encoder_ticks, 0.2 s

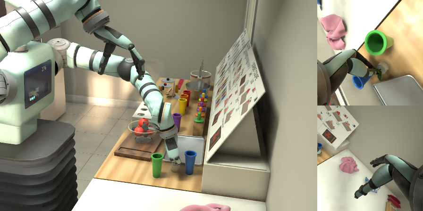R joints 113 85 -67 99 -120 108 -173, 480 -291 463, 0 0 -100, 100 0 0, 81, tips 13 -10 103, 18 89 104, 3 90 105. L joints 88 20 -87 60 91 -75 8, 592 33 55, 19 60 -78, -38 78 50, 0, tips 12 -32 105, 14 -43 106, 5 -37 60. Torso joints 283. Base. Camera 717 -1072 697, -17 92 -36, 98 19 3
3330,3016,1287,3177,680,3272,82,81,13,-10,103,18,89,104,3,90,105,3046,2272,1054,2728,3088,1197,2137,0,12,-32,105,14,-43,106,5,-37,60,283,0,0,2048

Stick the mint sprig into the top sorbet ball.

3330,3016,1287,3177,680,3272,82,81,13,-10,103,18,89,104,3,90,105,3046,2274,1053,2733,3087,1197,2139,0,13,-36,104,15,-40,105,5,-37,60,283,0,0,2048
